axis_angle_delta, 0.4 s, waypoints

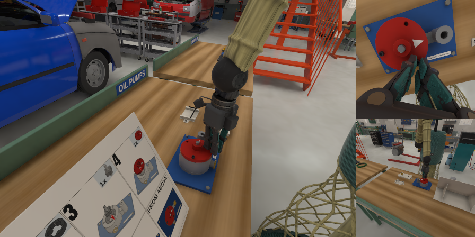R 559 -39 91, -1 0 -100, -69 -72 0, 9. Base. Camera 633 423 477, 8 -83 -55, -99 -14 8

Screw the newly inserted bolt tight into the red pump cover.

position: 0.4 0.3 -0.1; rotation: 0.00 -0.01 -1.00 26.1; gripper: 0.6
base: 0.0 0.0 0.0
